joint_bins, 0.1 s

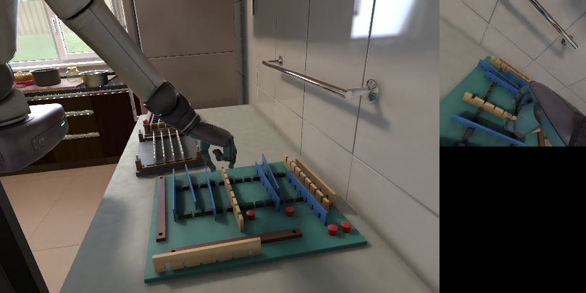R joints 39 55 43 115 39 -34 -62, 560 -11 103, 9 0 -100, 99 -8 9, 18, tips 15 23 124, 15 70 125, 6 43 74, -10 40 66, -21 39 60. Torso joints 740. Base. Camera 490 -651 437, 10 91 -40, 99 -13 -6

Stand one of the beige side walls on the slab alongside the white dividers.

129 132 127 125 124 128 128 48 128 128 128 128 128 128 128 128 128 128 128 128 128 128 128 128 128 128 128
